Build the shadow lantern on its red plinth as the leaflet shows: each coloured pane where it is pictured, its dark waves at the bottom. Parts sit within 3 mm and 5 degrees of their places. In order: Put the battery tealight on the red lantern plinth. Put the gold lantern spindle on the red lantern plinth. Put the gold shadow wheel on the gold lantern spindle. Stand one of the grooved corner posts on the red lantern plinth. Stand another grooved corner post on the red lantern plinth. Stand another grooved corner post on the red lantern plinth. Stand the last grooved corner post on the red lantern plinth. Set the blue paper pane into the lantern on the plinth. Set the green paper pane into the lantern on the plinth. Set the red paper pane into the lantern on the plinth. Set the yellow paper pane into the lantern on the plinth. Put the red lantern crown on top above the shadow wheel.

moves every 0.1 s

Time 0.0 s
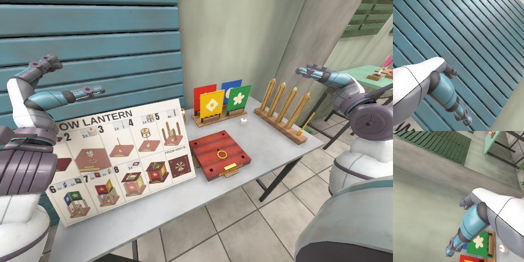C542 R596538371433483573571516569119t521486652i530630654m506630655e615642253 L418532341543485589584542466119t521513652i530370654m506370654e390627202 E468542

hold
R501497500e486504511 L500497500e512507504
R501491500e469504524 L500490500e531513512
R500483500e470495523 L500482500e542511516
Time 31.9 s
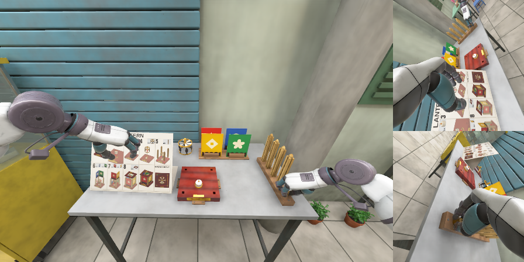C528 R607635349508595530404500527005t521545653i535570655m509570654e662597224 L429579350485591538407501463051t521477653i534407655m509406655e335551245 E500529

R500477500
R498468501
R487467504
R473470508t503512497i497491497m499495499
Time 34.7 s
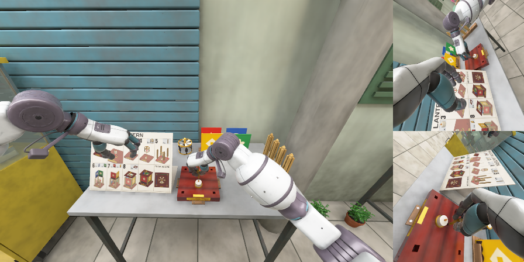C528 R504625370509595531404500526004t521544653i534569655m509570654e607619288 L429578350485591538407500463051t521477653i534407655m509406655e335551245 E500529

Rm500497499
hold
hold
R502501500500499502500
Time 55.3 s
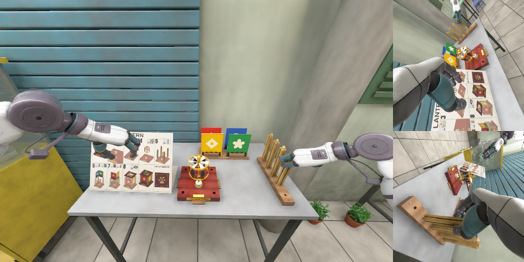C528 R606603364501575566400501501017t522537653i533575654m509574654e656604233 L429579350485591538407500463051t521477653i534407655m509406655e335550244 E500529

R500493500
R500486500
R499476500
R496468501
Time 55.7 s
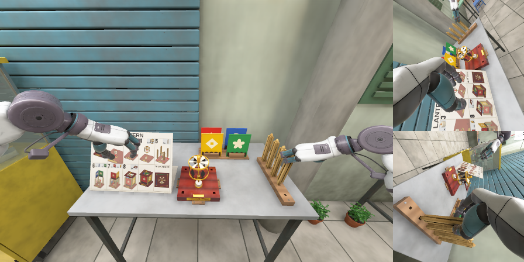C528 R606595364501575566400501501017t522537653i533575654m509574654e657602235 L429579350485591538407500463051t521477653i534407655m509406655e335550244 E500529

R485467506
R473469511
R462474515
R455479517501500501500e484502540
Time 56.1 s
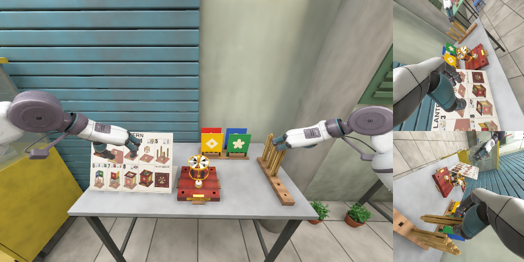C528 R593583369502575566400502501017t522537653i533575654m509574654e656597248 L429579350485591538407500463051t521477653i534407655m509406655e335550245 E500529

R452483517e480505542
R451486516e478504542
R451488516e476503541
R450489515e473503540
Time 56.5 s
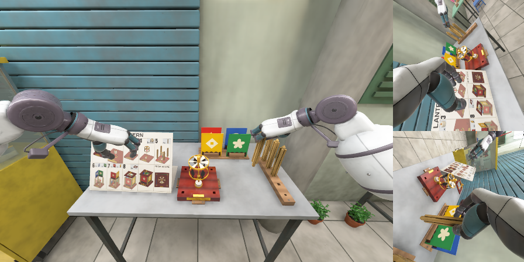C528 R572577376502575566400501501017t522537653i533575654m509574654e647598266 L429578350485591538407500463051t521477653i534407655m509406655e335550245 E500529

R449491514
R449493514
R449495514
R448497513
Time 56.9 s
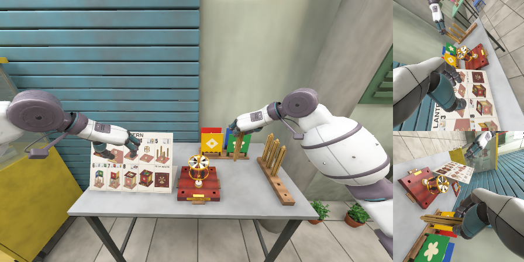C528 R549574382502575566400501501017t521537653i533575654m509574654e634599282 L429578350485591538407500463051t521477653i534407655m509406655e335550245 E500529

R448501512
R449506512
R454514510
R461523507t500512497
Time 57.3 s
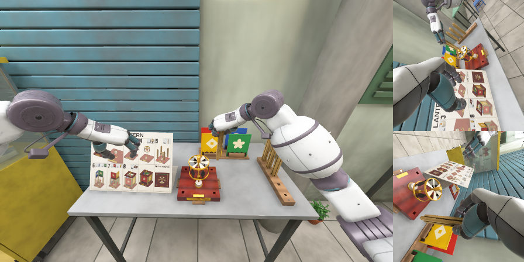C528 R528578387502575566400501501017t521537653i533575654m509574654e620601294 L429578350485591538407500463051t521477653i534407655m509406655e335550245 E500529

R476531504500499500500
R490535502
R498530501
R501520500
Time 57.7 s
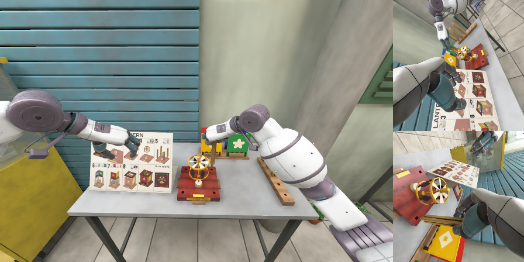C528 R523591388501575566400501501017t521537653i533575654m509574654e616607292 L429578350485591538407500463051t521477653i534407655m509406655e335550244 E500529

R501510500
hold
hold
hold
hold
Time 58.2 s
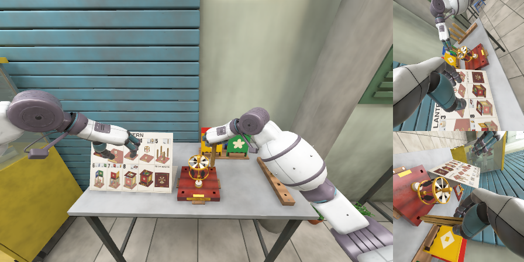C528 R523593388501575566400501501017t521537653i533575654m509574654e617609290 L429578350485591538407500463051t521477653i534407655m509406655e335550244 E500529

R498502500500501499500
R496504500500501498500
R496505500
R498505500500500499500
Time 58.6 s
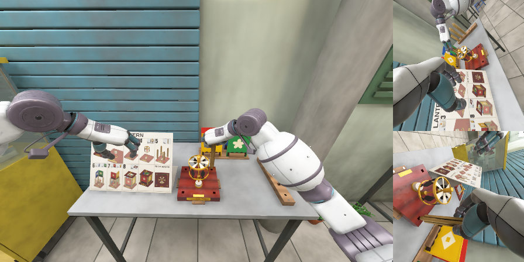C528 R522594388503575566400503501017t521537653i533575654m509574654e616609291 L429578350485591538407500463051t521477653i534407655m509406655e335550244 E500529

R499504500
hold
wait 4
R501500499
R502501499
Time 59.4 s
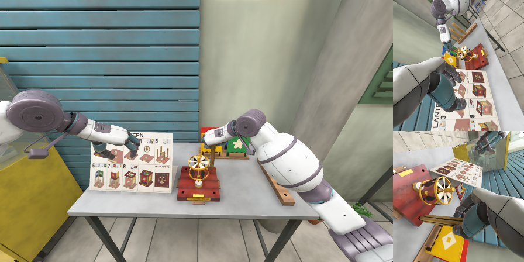C528 R522595388503575566400503501017t521537653i533575654m509574654e616609291 L429578350485591538407500463051t521477653i534407655m509406655e335550244 E500529

R501503500
R500505500
R500505500
R500505500
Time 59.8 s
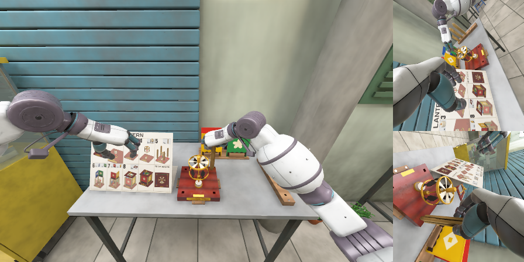C528 R522597388504575566400503501017t521537653i533575654m509574654e616610290 L429578350485591538407500463051t521477653i534407655m509406655e335550244 E500529

R500505500
R500505500
R500505501500500499500
R499505501
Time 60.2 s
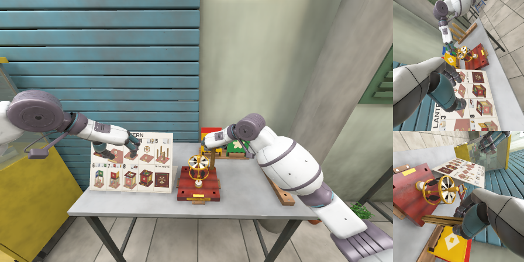C528 R522599388504575566400504501017t521537653i533575654m509574654e616611289 L429578350485591538407500463051t521477653i534407655m509406655e335550244 E500529

R499505500
R500505500
R500505500t499511497
R500505500
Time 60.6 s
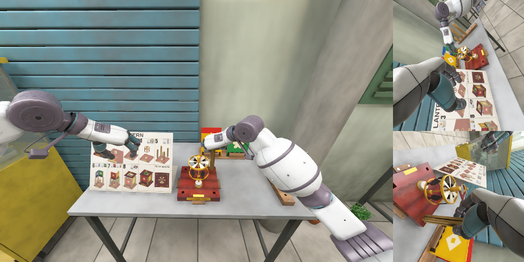C528 R522601388504575566400504501017t521537653i533574654m509574654e616612288 L429578350485591538407500463051t521477653i534407655m509406655e335550244 E500529

R500505499
R500504500
hold
hold
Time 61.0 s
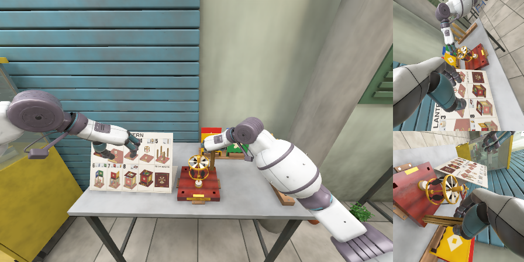C528 R522603388504575566400504501017t520536653i533574654m509574654e616612288 L429578350485591538407500463051t521477653i534407655m509406655e335550245 E500529

R500500500499500500500t500509498i500496499m500495498
Rt500503500i500499500m500498500
Rt500499500i500501500m500501500
R500500500
Ri500501500m500501500
